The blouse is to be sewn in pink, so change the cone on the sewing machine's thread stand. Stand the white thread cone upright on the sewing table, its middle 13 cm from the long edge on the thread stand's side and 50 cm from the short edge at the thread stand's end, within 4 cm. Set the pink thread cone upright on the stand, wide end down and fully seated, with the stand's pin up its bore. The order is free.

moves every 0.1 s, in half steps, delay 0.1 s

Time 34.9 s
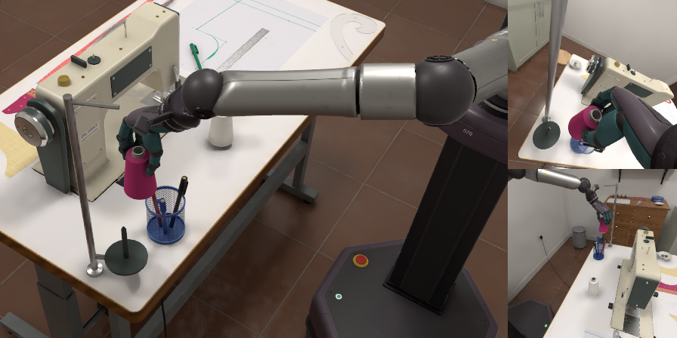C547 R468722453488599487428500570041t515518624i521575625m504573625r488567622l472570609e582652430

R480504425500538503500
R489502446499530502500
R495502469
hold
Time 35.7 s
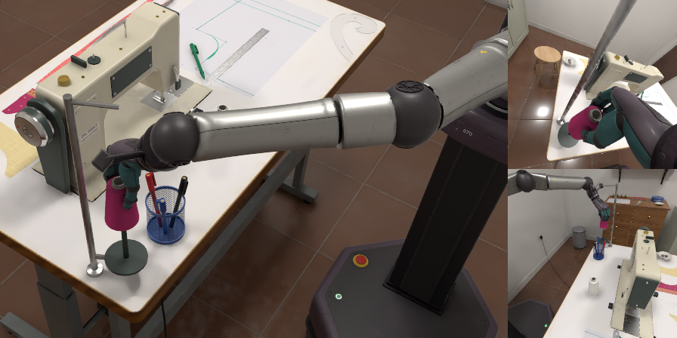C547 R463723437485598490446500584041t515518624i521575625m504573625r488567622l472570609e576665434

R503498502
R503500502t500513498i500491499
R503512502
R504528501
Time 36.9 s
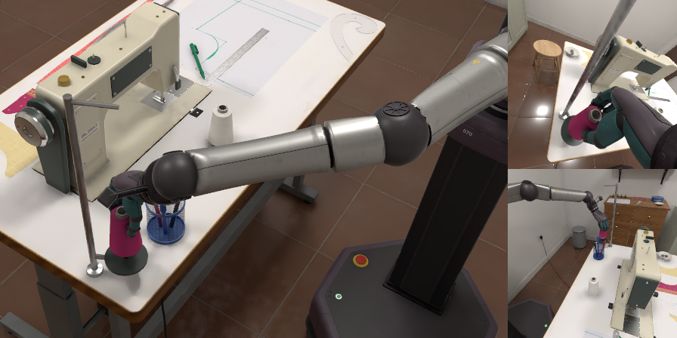C547 R464744437486599491446500584041t514518624i521574626m504573626r488567622l472570609e575677435

R503530502
R504520501
R504512501
hold
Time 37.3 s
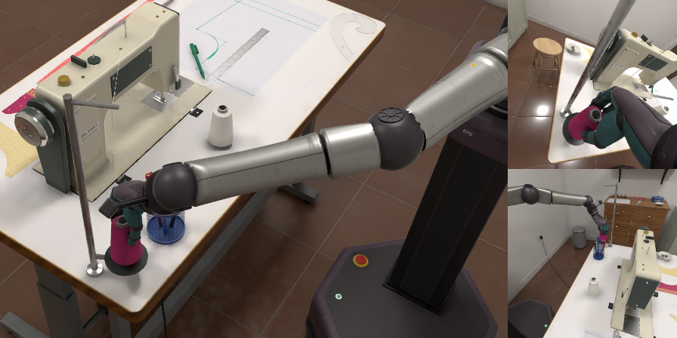C547 R464750438486598491446500584041t514518624i521574626m504573626r488567622l472570609e574681436

R502500501
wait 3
Rt501507499i500496499m500497499
Rt501500500i500500501m500499500
R502498501t500498500i500502500m500502500r500502500l500502500
Rt500496500i500504500m500505500r500505500l500505500
Rt500491500i500510499m500512500r500515500l500516500
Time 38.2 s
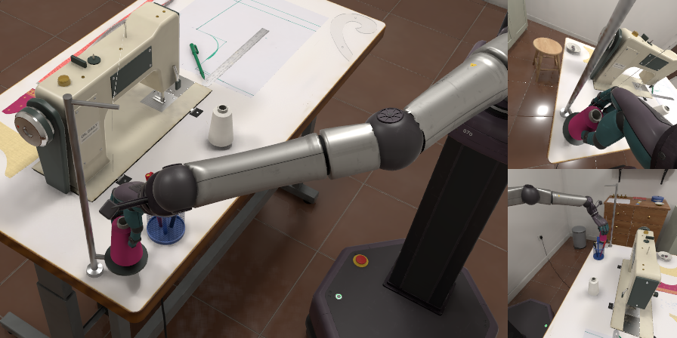C547 R464750438486599491446500584044t514516624i521576626m504574626r488568622l472570609e574681436

R503494502t501490500i500511500m500512500r500514500l501515500
R503480502t501493500r500513500
R504460501t501498500i500503500m500503500r500507499
R506432502l500503500
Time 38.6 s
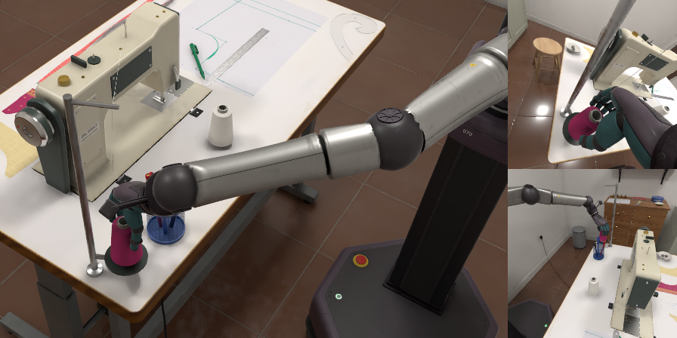C547 R464750438486599491446500584065t514507624i521587626m504586626r488583622l473586610e574681436

R512410504
R532398510r500501500
R557398516
R582408523e584420425
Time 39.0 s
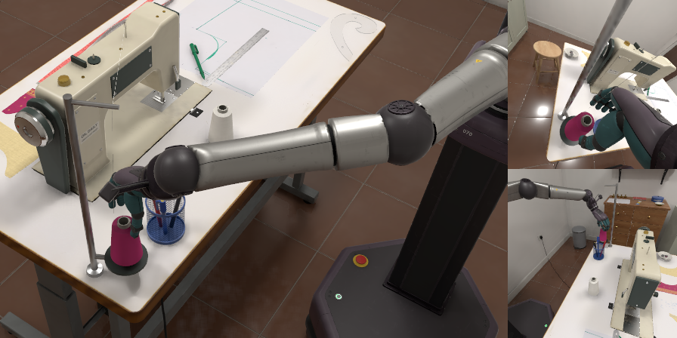C547 R465738438485598491446500584065t515507624i521587626m504587626r487587621l473589609e577673432

R592420525
R582438523
R563456518
R538474512
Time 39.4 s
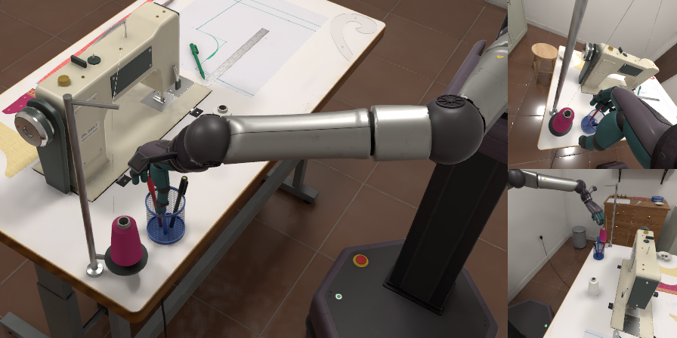C547 R477725441485598490446500584065t515507624i521587626m504587626r487587621l473589609e590661421

hold
hold
hold
hold
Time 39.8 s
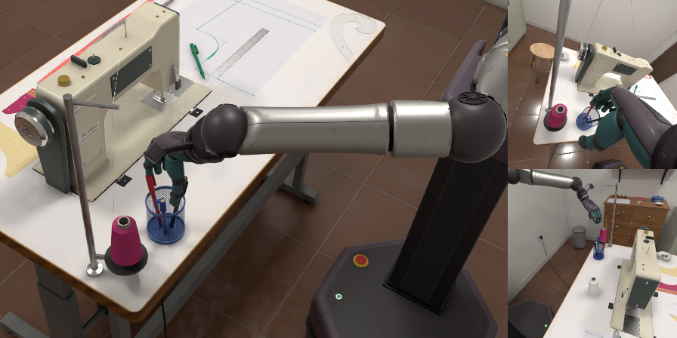C547 R481722442485598490446500584065t515507624i521587626m504587626r487587621l473589609e594657419

hold
hold
hold
hold
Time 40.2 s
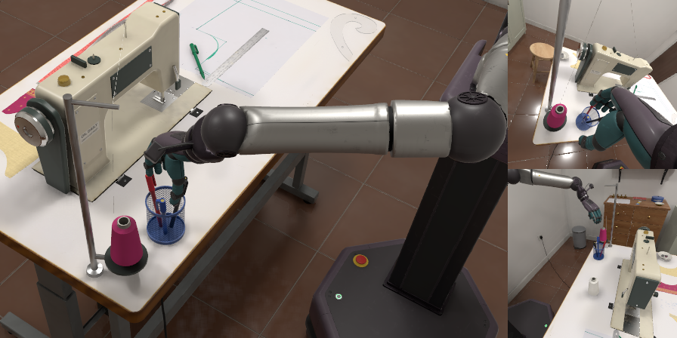C547 R482722443485598491446500584065t515507624i521587626m504587626r487587621l473589609e594657419

hold
hold
hold
hold
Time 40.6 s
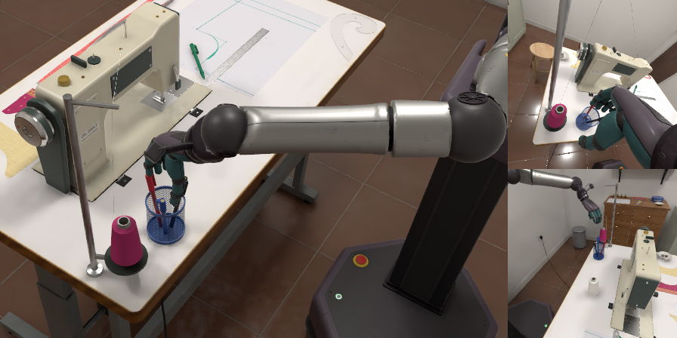C547 R482722443485598491446500584065t515507624i521587626m504587626r487587621l473589609e594657419

done
